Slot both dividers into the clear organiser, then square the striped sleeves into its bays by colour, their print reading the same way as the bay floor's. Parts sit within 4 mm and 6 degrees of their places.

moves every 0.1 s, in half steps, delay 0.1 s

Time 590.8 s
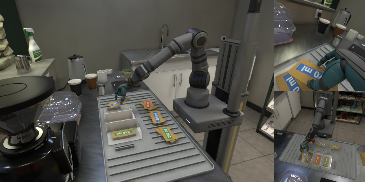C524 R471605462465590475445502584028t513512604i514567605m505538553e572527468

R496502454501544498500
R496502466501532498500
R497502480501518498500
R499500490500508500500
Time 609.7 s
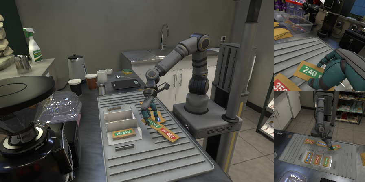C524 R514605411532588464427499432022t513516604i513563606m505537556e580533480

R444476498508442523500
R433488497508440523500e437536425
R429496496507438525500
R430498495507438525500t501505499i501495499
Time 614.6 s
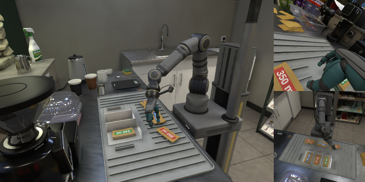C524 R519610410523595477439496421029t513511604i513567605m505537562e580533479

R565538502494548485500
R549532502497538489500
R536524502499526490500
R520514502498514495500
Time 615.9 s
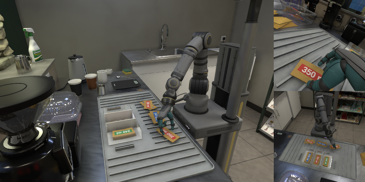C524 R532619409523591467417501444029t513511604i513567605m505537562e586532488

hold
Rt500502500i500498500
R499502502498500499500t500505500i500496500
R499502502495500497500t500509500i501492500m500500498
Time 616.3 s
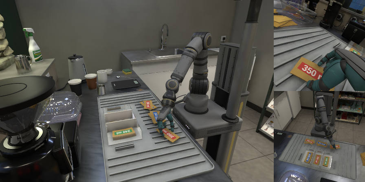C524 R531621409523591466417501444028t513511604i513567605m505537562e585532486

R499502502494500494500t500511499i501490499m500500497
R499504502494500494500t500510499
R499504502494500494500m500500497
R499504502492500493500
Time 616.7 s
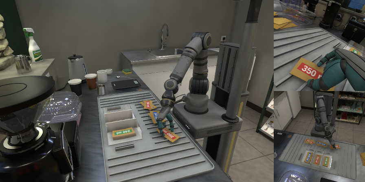C524 R531621410525589463417501444025t513513605i513565605m505537559e585532486

R499504502491500495500m500500497
R499502502493500496500
R500498500
R500492500m500500498
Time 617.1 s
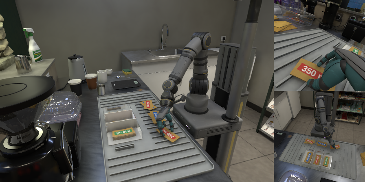C524 R531621410527587459417500445025t513513605i513565605m506537556e584532486

R500482500499500497500
R499476502t500507499i500494499m500500498
R499480502t500504500i500497500m500501499
Rm500500501
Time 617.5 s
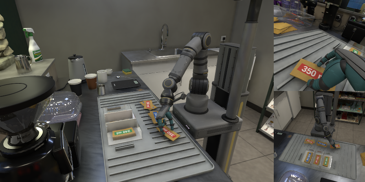C524 R531618410528587459417501445025t513513605i513565605m506537554e585532487

Rm500500502
hold
hold
R484482505500488504500
R466466511502476508500
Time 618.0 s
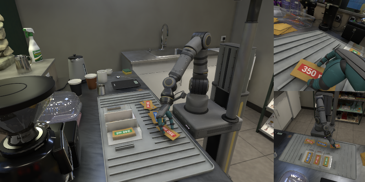C524 R532617410529587459417501445025t513514605i513565605m506537556e585532488

R446446518504460514500
R433438524506450517500
R419436530508442518500
R409442536509438521500e456516423
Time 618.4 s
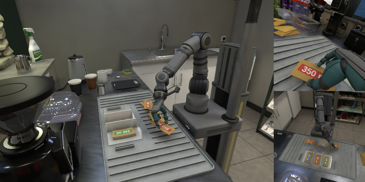C524 R524610412530589466429497429025t513514605i513565605m505537556e584532486

R400456538509436521500
R396468538507436520500t500505499i500496499m500500501
R395482540507438520500t500506499i500495499
R392492540507438520500t500507499i500494499m500500499
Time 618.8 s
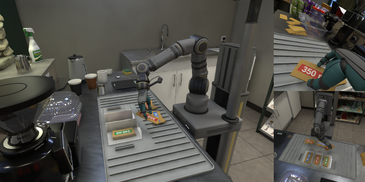C524 R508601419528594482460494408025t513514605i513565605m505537556e574536472

R394498541507438520500t500508499i501492499m500500498
R397502541505438519500t500509499i501491499
R406502537505444516500m500500498
R418502532504452514500m500501498
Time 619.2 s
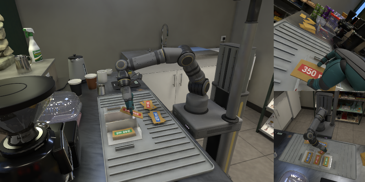C524 R490600426520598496497497400025t513514605i513565605m506537555e555548463

R437502526503462511500
R454500520501472510500
R474500513501484507500
hold
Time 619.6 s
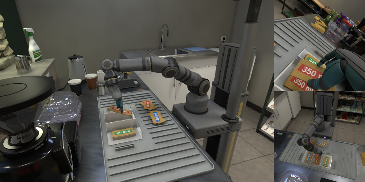C524 R477601431513599503522500403025t513514605i513565605m505538553e539563466

Rt500506499i500494499
Rt500504500i500496500m500499501
Rm500499502
Rt500504499m500499503
R500498500
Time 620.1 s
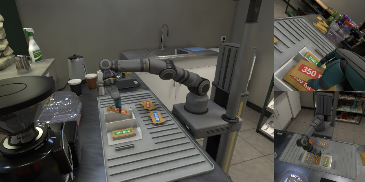C524 R476601432512599503525500403025t513514605i513565605m506537554e537565467

R500502500
R506522501
R511546504501502498500
R510564503
R503572502
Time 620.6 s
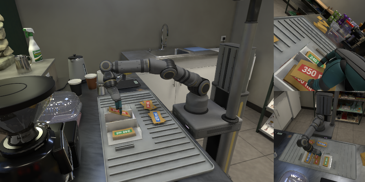C524 R477604431512599503525500403025t513514604i513565605m505537556e539563466

R496566500
R493556501e493520487
R493538501
R497524501
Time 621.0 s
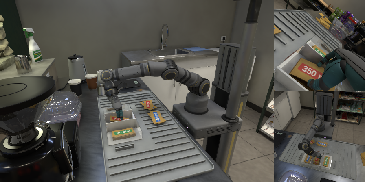C524 R477615432512599504524501403025t513514604i513565605m505537556e539564464

hold
R500504500499500502500m500500501
R500500500500500504500t500502500i500498500m500500502
R500498500499500506500t500499500i500500499m500500504
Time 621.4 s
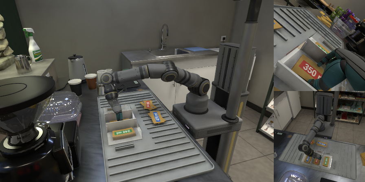C524 R476619432512599504524501403025t513514604i513565605m505537556e538566463

Rt500498500i500502500m500500505
Rt500498500m500500504
Rt500498500
hold
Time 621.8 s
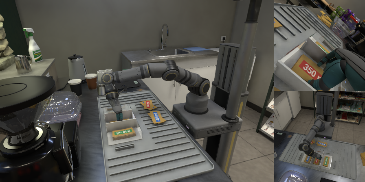C524 R476619431510599503524501403027t513512604i513567605m505537562e540564462

Ri500501500
hold
hold
hold
R502498501
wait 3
R500482500
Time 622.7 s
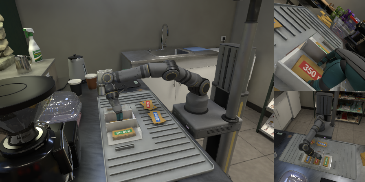C524 R476618431510599503524501403028t513511604i513567605m505537562e540564462

R502464501500502500500
R502446505498514499500
R507438513496528495500
R518436526495544493500
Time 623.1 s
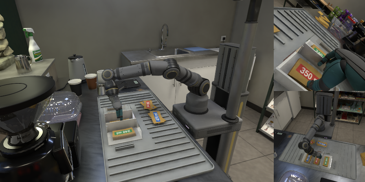C524 R477612432510599502520500402029t513511604i513568605m505537562e541562463

R525440537493554492500
R523458533495544493500
Re528462527
R503492506e507480532
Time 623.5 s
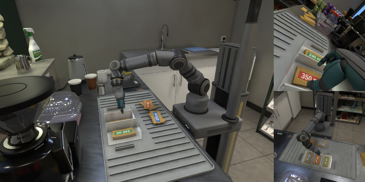C524 R480603436514599495493496400029t513511604i513568605m505537562e549551465

R501496503e499486534
R511488518497516498500e521470540
R529476539494540494500
R543468559492558491500
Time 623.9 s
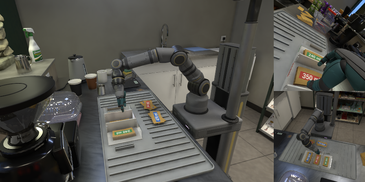C524 R481602438515599494486496401029t513511604i513568605m505537562e551547471

R551466568491566488500
R552470571491570488500
R553470573491570488500
R555474574492570489500
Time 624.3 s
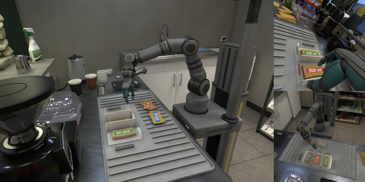C524 R490597449516597482449493414029t513511604i513568605m505537562e567537479

R555478574492570489500
R556482573491570488500
R556486573491570488500
R555488574492568486500
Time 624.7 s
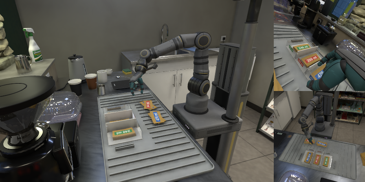C524 R499593461512595470418493443029t513511604i513568605m505537562e587532492

R555492574493568487500
R551496568492564489500
R546498561494560490500
R537498548495548493500
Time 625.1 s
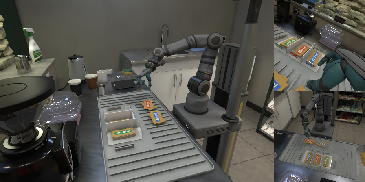C524 R509592473505592462402497480029t513511604i513568605m505537562e606535500

R527500538497536494500
R517500523498522495500
hold
hold
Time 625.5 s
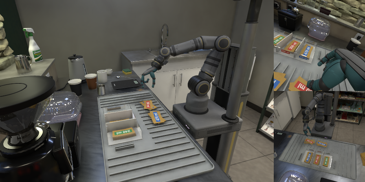C524 R513592479500591459400500500029t513511604i513568605m505537562e617538498

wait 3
R497500501
hold
hold
R497502501
R497512501e500510500
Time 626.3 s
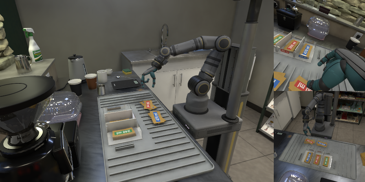C524 R514592479500591460400501501029t513511604i513568605m505537562e617538497

R497526501e500526500
R497544501e500542500
R497558501e499550502
R498564499e499552502
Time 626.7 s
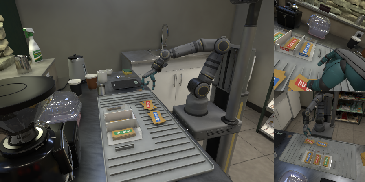C524 R513597479500591460400501501029t513511604i513568605m505537562e617542497

R498560499e499552502
R500556500e500552500
R499554502e500552500
R499550502e501552498
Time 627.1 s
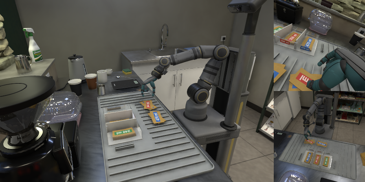C524 R513607479500592460400501501029t513511604i513568605m505537562e616550497

R497550501e500552500
R498544499e501552498
R498532499e503546499
Re503528499
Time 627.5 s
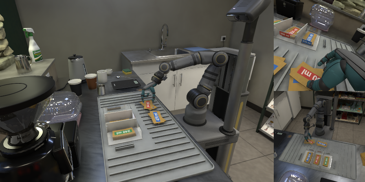C524 R513616479500591460400501501029t513511604i513568605m505537562e616559497

hold
hold
hold
R497512501
R496520503
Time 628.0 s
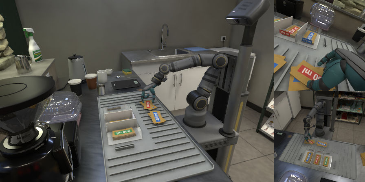C524 R513617479500592460400501501029t513511604i513568605m505537562e617563497

R496522503
R499520502498500499500
hold
Rt500502500i500498500
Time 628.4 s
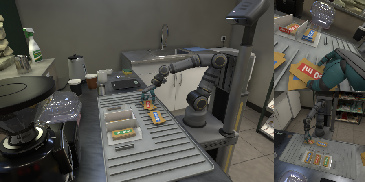C524 R513620479500591459400501501029t513511604i513568605m505537562e616563498

R497504501497498501500t500505500i500496500
R497504501496498500500t500509499i500491499m500500498
R497504501491500500500t500510499i501490499m500500497
R499506502491500500500t500510499i501491499
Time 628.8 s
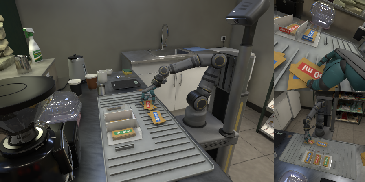C524 R513620479500591458400500500026t513513604i513566605m505537562e616563498

R500506500491500500500m500500497
R498506499491500500500
R498506499491500500500m500500497
R498504499492500498500
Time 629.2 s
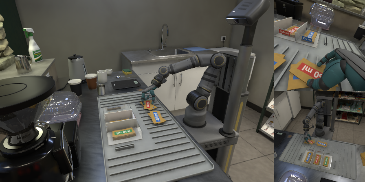C524 R513620480500588453400500500025t514513604i513565605m505537558e615563500

R498500499
R498494499m500500498
R498484499
R500476500t500506499i500494499m500500498
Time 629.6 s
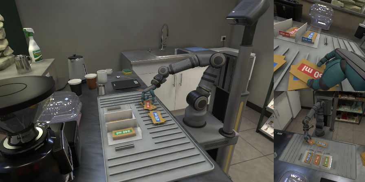C524 R513620479501587450400501500025t513514605i513565605m506537556e615563500

R500480500t500504500i500497500m500501499
Rm500500501
Rm500500502
hold
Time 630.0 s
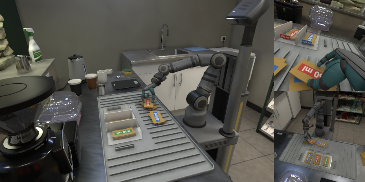C524 R513617479501587450400501500025t513514605i513566606m506537554e616563500

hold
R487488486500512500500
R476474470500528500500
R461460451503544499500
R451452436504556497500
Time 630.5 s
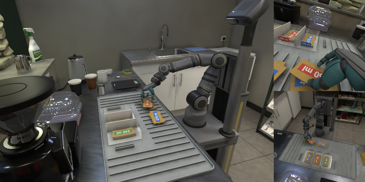C524 R512615477498587450400501507025t513514605i513566606m505537556e616563498

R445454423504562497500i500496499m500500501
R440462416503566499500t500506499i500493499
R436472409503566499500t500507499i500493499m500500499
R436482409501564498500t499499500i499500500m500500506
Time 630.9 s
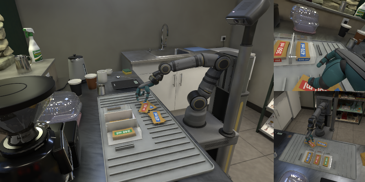C524 R503607466483588456409502540019t513518604i513561605m505537556e613561484

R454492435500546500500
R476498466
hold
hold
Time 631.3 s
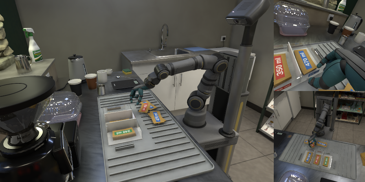C524 R494605455472589464424502565019t513518604i512561605m506537562e605560474

hold
R511500518500490500500t500498500i500502500
R526502535503476499500t500494500i500506500
R541518553505462498500
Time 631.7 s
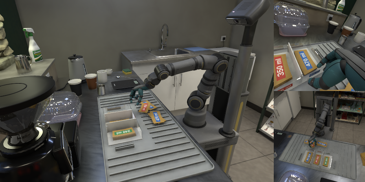C524 R494605455471589464424502565020t513517604i512562605m506537562e606560474

R550536562506452497500
R547550563506450497500
R544554557505452498500
R534548545505460498500
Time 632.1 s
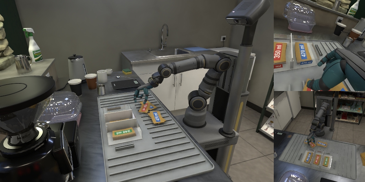C524 R502610464482590461410501544028t512511604i512567605m505537562e613561482

R525536533504470497500
R513522519504482497500
R504510509
hold
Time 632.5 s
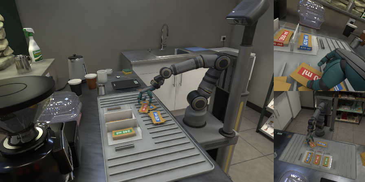C524 R508616470490591460403501525028t512511604i512567605m505537562e615562490

hold
R499500502
hold
R499502502
R499504502
R499506502498498499500
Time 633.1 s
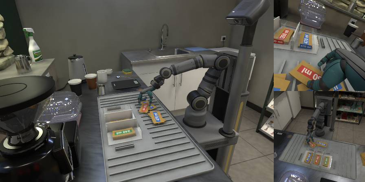C524 R508617471491592461403501524028t512511604i512567605m505537562e615562490

R499510502
R497510501
R497510501500500500500
R498508499
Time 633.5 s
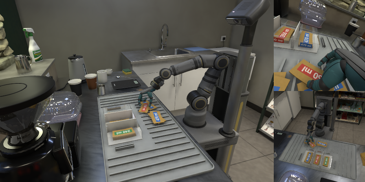C524 R508618471491591460403501523028t512511604i512567605m505537562e615562491

R500506500
R498506499
R497506501
R497506501
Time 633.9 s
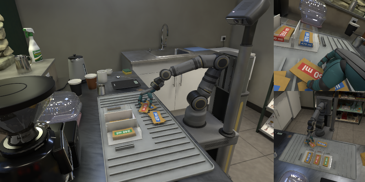C524 R508620471491591460403501524028t512511604i512567605m505537562e615562491

R499506502
R499508502i500501501
R497500501
hold
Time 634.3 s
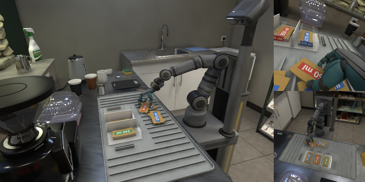C524 R508620471491591460403501524028t514511604i513567605m505537562e615561491

R498500499i500501500
hold
Rt499500500
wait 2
R498504499
R497506498501502498500
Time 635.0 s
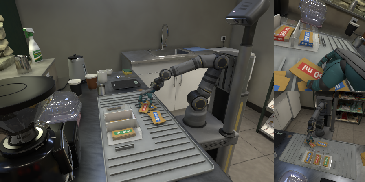C524 R508620471491591460403501524029t513511604i513568606m505537562e615561491

R498506499498502499500t500505500i501496500m500500499
R497504501496502500500t500509499i501491499m500500497
R497504501493500501500t500511499i501490499
R497506501492500502500t500510499i500491499m500500497
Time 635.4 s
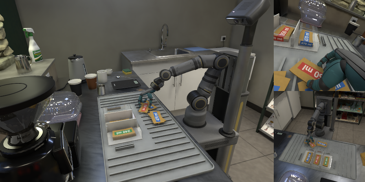C524 R508620471491591459403501524026t513513604i513566605m506537561e614561491

R497506501490500501500m500500497
R499506502490500501500
R497506501492500502500m500500497
R498504499493500501500
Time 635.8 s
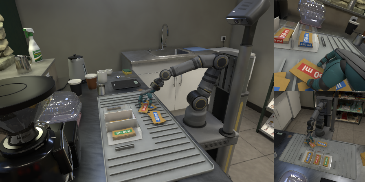C524 R508620471490589455403502524025t514513604i513565605m506537557e614561493

R498500499
R498492499m500500498
R498482499
R499476502t500507499i501494499m500500498
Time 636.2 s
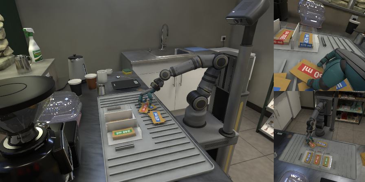C524 R508620471490587452403502524025t513514604i513565605m506537555e615562494

R499482502t500504500i501497500
Rm500500501
Rm500500502
Ri500497499m500500503
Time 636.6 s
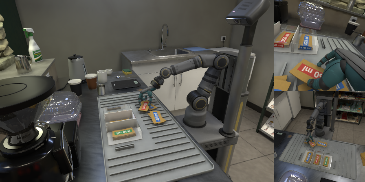C524 R508617471490587452403502524025t513514605i513565606m506537554e615562493

hold
hold
R494486494500508500500
R489466487500520500500
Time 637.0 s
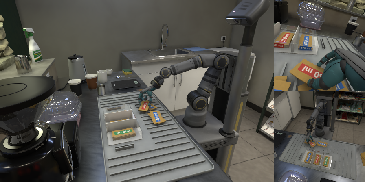C524 R508617471490587452403502524025t513514605i513566605m506537556e616562493

R477448471503536499500
R464440454504548497500
R449448432504556497500t500504499i500496500
R437464416504562497500t500505499i500495500
